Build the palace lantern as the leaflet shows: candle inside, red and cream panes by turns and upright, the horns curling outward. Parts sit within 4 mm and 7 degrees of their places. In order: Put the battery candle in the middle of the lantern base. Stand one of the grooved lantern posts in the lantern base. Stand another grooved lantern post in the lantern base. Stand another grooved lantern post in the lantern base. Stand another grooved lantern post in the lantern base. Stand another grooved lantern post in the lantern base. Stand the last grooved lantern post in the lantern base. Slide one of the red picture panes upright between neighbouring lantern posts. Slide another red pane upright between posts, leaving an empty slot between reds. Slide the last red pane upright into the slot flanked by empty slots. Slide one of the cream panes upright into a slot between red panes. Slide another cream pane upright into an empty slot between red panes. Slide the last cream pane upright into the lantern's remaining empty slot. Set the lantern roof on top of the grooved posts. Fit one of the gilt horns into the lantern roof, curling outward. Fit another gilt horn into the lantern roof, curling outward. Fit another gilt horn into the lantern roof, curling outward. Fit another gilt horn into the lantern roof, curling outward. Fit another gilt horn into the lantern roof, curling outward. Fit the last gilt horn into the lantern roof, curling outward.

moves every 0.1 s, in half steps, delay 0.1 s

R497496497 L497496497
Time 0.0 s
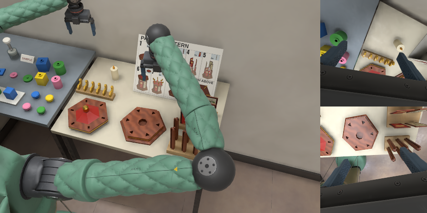C551 R496725474500600500599500488110e532688354 L398744575500600500599500488110e285708519

B499498499
B498493495
B496486489
B494479484
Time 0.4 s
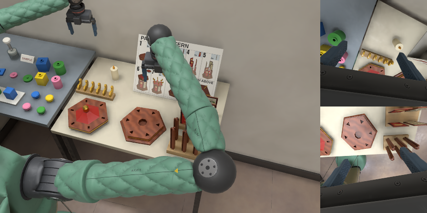C551 R500724470500600500599500486110e535689350 L404744573500600500599500487110e291707519

B492472480
R501498496 B490466475
B488461471
B486456467
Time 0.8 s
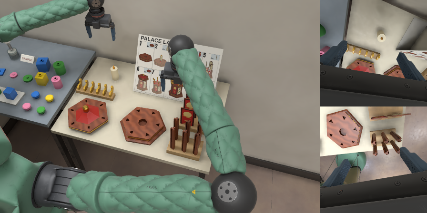C551 R521725453500600500598500479110e547689330 L433744562500600500598500479110e316707517

B485453464
B485450462
B484448461
B484449461
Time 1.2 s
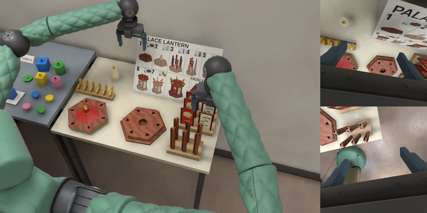C551 R549725424500600500595500469110e561689300 L473744542500600500595500469110e351707510

B484449461
B485452464
B486454466
B487458468
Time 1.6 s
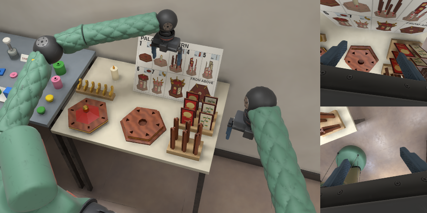C551 R574724392500600500591500458110e573688267 L512744518500600500591500459110e387708499

L497498500 B489463472
B490468475
B492474481
B494481486
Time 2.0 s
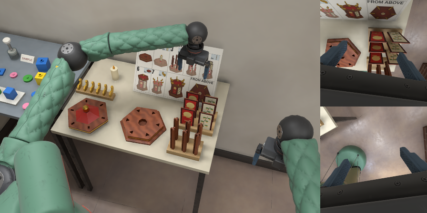C551 R589725369500600500588500452110e578688245 L536744499500600500588500452110e410708490

B497488491
hold
hold
hold
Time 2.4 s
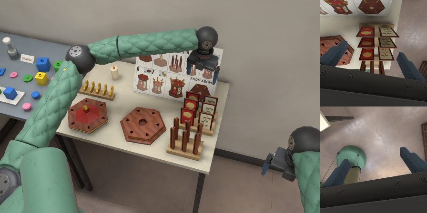C551 R592724365500600500587500450110e579688240 L540744496500600500587500451110e415708488

hold
hold
hold
hold
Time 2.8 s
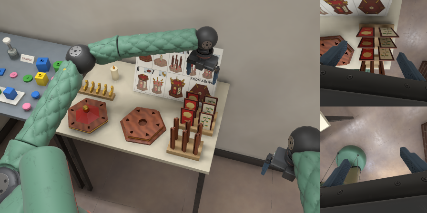C551 R592725364500600500587500451110e579689240 L541744495500600500587500451110e415708488

hold
hold
hold
L496498499500500500460
